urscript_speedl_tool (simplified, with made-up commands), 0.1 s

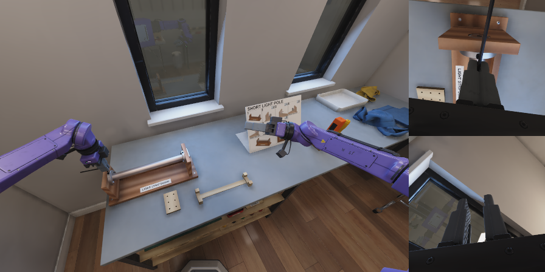R 171 381 437, -96 5 27, -24 -66 -71, 22. L -432 550 355, -3 100 -1, -24 1 97, 3. Base. Head 0 45. Camera 760, 0 71 71, 100 0 0

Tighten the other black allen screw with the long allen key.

right: speedl(in_tool([0.000, 0.000, 0.000, 0.00, 0.00, 0.00]), a=5)
right: rq_move(195)
left: speedl(in_tool([0.009, 0.003, 0.011, 0.00, 0.00, 0.00]), a=5)
left: rq_move(255)
set_base([0.000, 0.000, 0.00])
set_head([0.00, 0.00])
